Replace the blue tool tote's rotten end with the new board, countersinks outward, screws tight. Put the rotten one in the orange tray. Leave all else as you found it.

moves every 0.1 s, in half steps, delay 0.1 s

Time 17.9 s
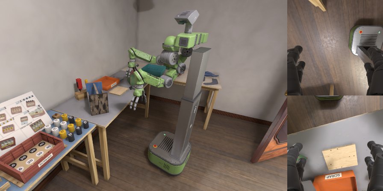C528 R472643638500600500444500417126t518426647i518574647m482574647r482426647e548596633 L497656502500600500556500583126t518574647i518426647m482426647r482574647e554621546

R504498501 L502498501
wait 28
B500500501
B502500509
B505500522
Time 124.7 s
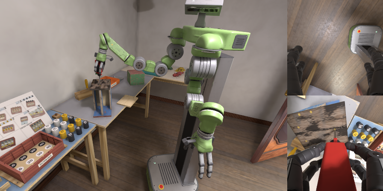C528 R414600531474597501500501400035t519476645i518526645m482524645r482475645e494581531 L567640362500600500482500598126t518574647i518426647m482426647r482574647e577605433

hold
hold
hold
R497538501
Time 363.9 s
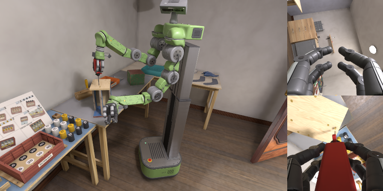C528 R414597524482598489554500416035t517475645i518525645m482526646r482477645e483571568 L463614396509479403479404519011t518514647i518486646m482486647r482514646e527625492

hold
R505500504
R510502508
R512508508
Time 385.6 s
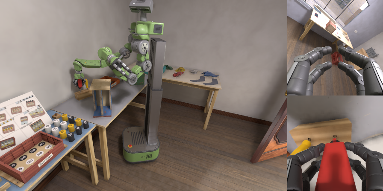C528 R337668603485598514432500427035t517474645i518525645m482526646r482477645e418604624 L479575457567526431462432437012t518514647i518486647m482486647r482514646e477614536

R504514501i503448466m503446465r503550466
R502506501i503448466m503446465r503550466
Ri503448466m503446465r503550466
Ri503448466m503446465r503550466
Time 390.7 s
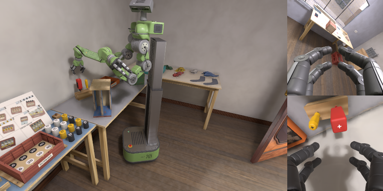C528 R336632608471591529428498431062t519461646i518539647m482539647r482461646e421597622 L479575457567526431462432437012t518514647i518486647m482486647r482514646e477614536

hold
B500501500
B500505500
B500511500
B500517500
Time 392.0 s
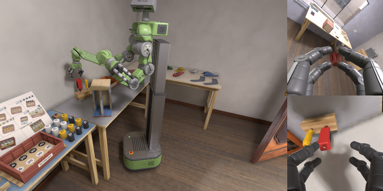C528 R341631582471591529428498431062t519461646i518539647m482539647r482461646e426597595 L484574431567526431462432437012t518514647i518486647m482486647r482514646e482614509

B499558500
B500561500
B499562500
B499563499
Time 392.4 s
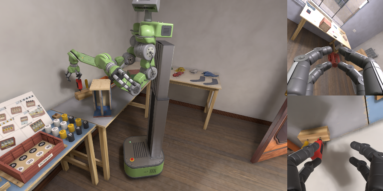C528 R345632558471591529427498431062t519461646i518539647m482539647r482461646e431597571 L488575407567526431462432437012t518514647i518486647m482486647r482514646e486614485

B499564499
B499565499
B499564500
B499563500
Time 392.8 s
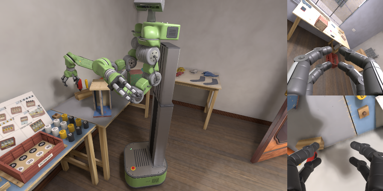C528 R350631535471591529427499431062t519461646i518539647m482539647r482461646e436597545 L492575384567527431462432437012t518514647i518486647m482486647r482514646e491614459

B499562500
B499560499
B500557499
B500554500
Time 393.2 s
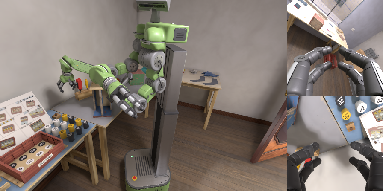C528 R356631506471591529427499431062t519461646i518539647m482539647r482461646e441597520 L498575354567527431462432437012t518514647i518486647m482486647r482514646e496614433

B499551500
B499547500
B499542499
B500537500
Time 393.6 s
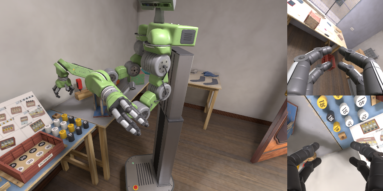C528 R360632485471591529427499432062t519461646i518539647m482539647r482461646e445597499 L502575333567527431462432437012t518514647i518486647m482486647r482514646e500614412

B500532500
B500527500
B499521499
B499515500
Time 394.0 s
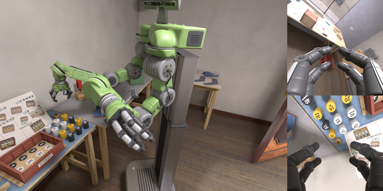C528 R362631471471591529427499432062t519461646i518539647m482539647r482461646e447597485 L504575319567527430462432437012t518514647i518486647m482486647r482514646e503614399

B500509500
hold
hold
R502502505 Le490510492
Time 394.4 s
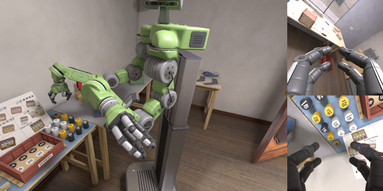C528 R363631467471591529427499432062t519461646i518539647m482539647r482461646e448597481 L505575315567527430462432437012t518514647i518486647m482486647r482514646e503614394

R513508511505504504500
R528516516514506507500
R546526527524510511500
R558536535530514513500
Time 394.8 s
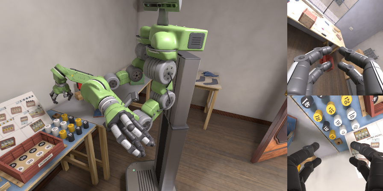C528 R365633470469589533426500433062t519461646i518539647m482539647r482461646e451601481 L505575316567526430462432437012t518514647i518486647m482486647r482514646e502615393

R561542543533516516500
R561542545533518516500
R561546545533518516500
R559546544533516516500
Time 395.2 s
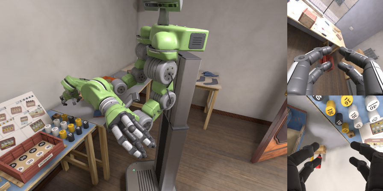C528 R377641478465576555419505442062t519461646i518539647m482539647r482461646e463612482 L505575315567527430462432437012t518514647i518486647m482486647r482514646e502615393

R559546544533516514500
R559542542533516514500
R559544544533516516500
R559544544533516516500
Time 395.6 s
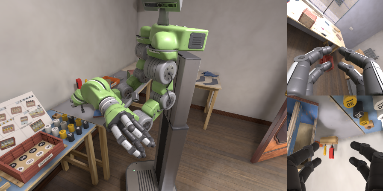C528 R389650487465557574412508453062t519461646i518539647m482539647r482461646e474620485 L505575316567526430462432437012t518514647i518486647m482486647r482514646e502615393

R561544545533518516500
R559544544533518516500
R558546546533516516500
R557544543533516516500
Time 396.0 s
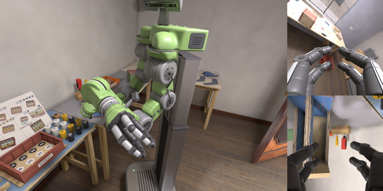C528 R401658497470534589406506466062t519461646i518539647m482539647r482461646e480625488 L505575316567527430462432437012t518514647i518486647m482486647r482514646e502615393

R559544544533516516500
R557542543531516513500
R546534537526514511500
R533524526518510509500
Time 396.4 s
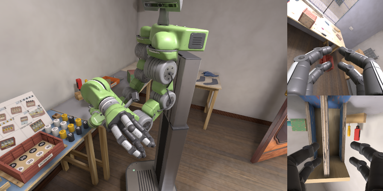C528 R413667506478509597403502477062t519461646i518539647m482539647r482461646e481628489 L505575316567527430462432437012t518514647i518486647m482486647r482514646e502615393

R518514515
hold
hold
hold
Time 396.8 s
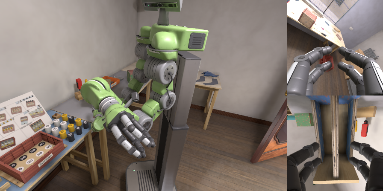C528 R418670509482500598402500482062t519461646i518539647m482539647r482461646e480628488 L505575316567526430462432437012t518514647i518486647m482486647r482514646e502615393

hold
hold
R502500501
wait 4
R498500516t500505500i500495500m500495500r500505500
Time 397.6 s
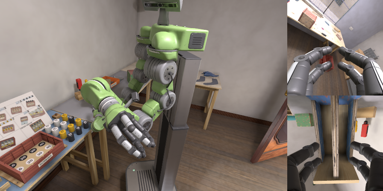C528 R418670509482500598402501482062t519461646i518539647m482539647r482461646e480628488 L505575316567526430462432437012t518514647i518486647m482486647r482514646e502615393

R495500532
R493500550499502502500t500505500i500495500m500495500r500505500
R491500561t500505500i500495500m500495500r500505500
R491500562t500505500i500495500m500495500r500505500
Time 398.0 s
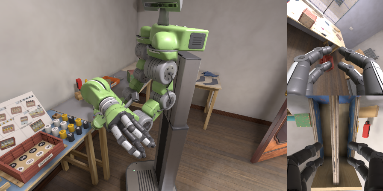C528 R416670516483500599401500483052t519466646i518534647m482534647r482466647e481629491 L505575316567527430462432437012t518514647i518486647m482486647r482514646e502615393

R493500557500500500500t500505500i500494500m500495500r500505500
R494498540t500505500i500494500m500495500r500505500
R498498525t500505500i500494500m500495500r500505500
R498498512t500505500i500494500m500495500r500505500
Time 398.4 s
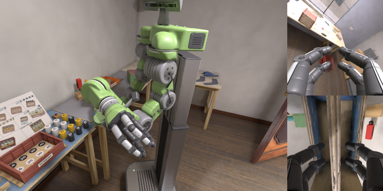C528 R414670526483500599401500483039t519473646i518527647m482528647r482472647e483631496 L505575316567526430462432437012t518514647i518486647m482486647r482514646e502615393

Rt500504500i500494500m500495500r500505500
Rt500504500i500494500m500495500r500505500
Rt500504500i500494500m500495500r500505500
Rt500504500i500494500m500495500r500505500
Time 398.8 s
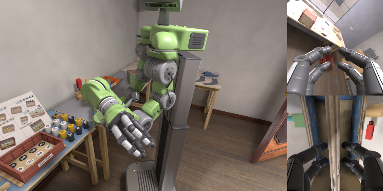C528 R414670527483500599401500483026t519479646i518520647m482522647r482478647e484631496 L505575316567526430462432437012t518514647i518486647m482486647r482514646e502615393

Rt500504500i500494500m500495500r500505500
Rt500504500i500494499m500495500r500505500
Rt500504500i500494499m500495500r500505500
Rt500504500i500499499m500495500r500505500
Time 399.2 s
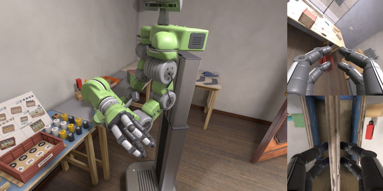C528 R414670527483500599401500483016t519483646i518515647m482516647r482483647e484631496 L505575316567526430462432437012t518514647i518486647m482486647r482514646e502615393

Rt500501500i500498500m500499500r500501500
Rt500515494i500476489m500478490r500522490
Rt500529483i500457472m500459473r500541473
Rt500538473i500448455m500450457r500551457
Rt500537474i500449457m500451459r500550459
Ri500450457
